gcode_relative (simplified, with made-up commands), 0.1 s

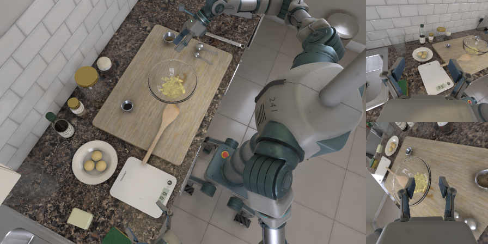R 509 -162 167, 38 68 -62, 55 -71 -44, 56. L 264 470 281, 92 -32 -24, -33 -94 -2, 96. Camera 173 451 1075, 15 -33 -93, -87 -49 3

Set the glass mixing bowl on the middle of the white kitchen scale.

T1 G91 G1 X0.5 Y0.2 Z-0.8 A-0.2 B-0.2 C-0.4 S56.4
